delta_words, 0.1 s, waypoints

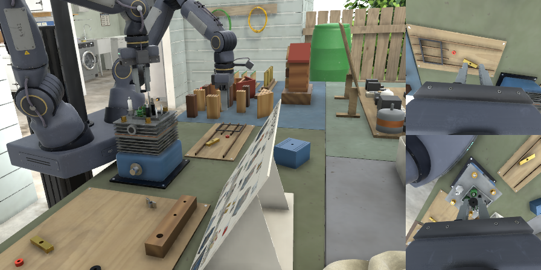R -192 196 987, 0 100 0, 90 0 43, 20. L 66 308 1151, 0 100 0, -26 0 -96, 26. Base. Camera 462, -2 34 94, 100 5 0

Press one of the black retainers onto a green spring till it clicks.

R right 1 down 8 away 1 tipaway 0 close 20 L left 1 tipaway 0 B501500500
